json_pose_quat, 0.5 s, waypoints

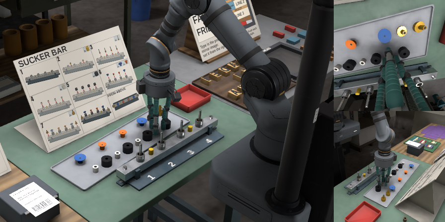R 547 -75 26, 0 0 -100, 54 -84 0, 30. Camera -469 1064 1046, 55 -64 -53, -74 -67 5
{"arm": {"position": [0.547, -0.075, 0.026], "rotation": [0.000, 0.959, 0.284, -0.001], "gripper": 0.030}}

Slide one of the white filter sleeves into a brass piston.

{"arm": {"rotation": [0.001, 0.959, 0.284, 0.000], "gripper": 0.010}}
